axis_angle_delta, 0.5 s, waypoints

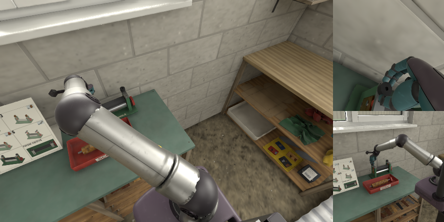R 735 217 160, 0 0 -100, 100 -10 0, 24, tips 16 26 125, 24 65 126, 6 65 125, -10 41 66, -21 39 60. Base. Camera 10 119 803, 55 -30 -78, -47 -88 0

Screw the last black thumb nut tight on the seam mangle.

position: 0.1 0.1 0.0; rotation: 0.00 0.00 -1.00 40.9; gripper: 0.4; thumb: 0.5 4.0 -1.8; index: -0.3 -1.9 -0.8; middle: -0.1 -1.7 -0.9; ring: 0.0 0.0 -0.5; little: 0.1 0.1 -0.4
base: 0.0 0.0 0.0
